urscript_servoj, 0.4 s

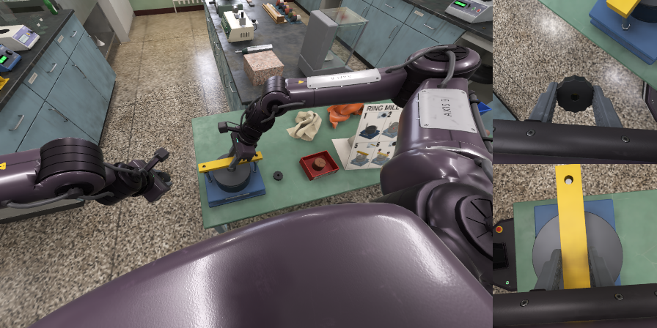R joints 96 52 -109 115 -49 7 -111, 440 -85 188, 5 46 -89, 99 -11 0, 32. L joints 114 49 -123 135 -59 -26 103, 430 147 219, 47 -10 -88, -82 -43 -39, 42. Torso joints 783. Base. Head -20 59. Camera 120 -24 698, 48 -18 -86, -35 -94 0
servoj([1.6701, 0.8997, -1.9054, 2.0072, -0.8613, 0.1213, -1.9286]) # right
rq_move(182) # right
servoj([1.9969, 0.8605, -2.1494, 2.3629, -1.0213, -0.4463, 1.8030]) # left
rq_move(158) # left
set_torso([0.783])
set_base([0.000, 0.000, 0.0000])
set_head([-0.3572, 1.0267])

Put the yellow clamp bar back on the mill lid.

servoj([1.6421, 0.8937, -1.9160, 1.9914, -0.8393, 0.1055, -1.9487]) # right
rq_move(254) # right
servoj([1.9968, 0.8609, -2.1496, 2.3638, -1.0213, -0.4473, 1.8033]) # left
rq_move(179) # left
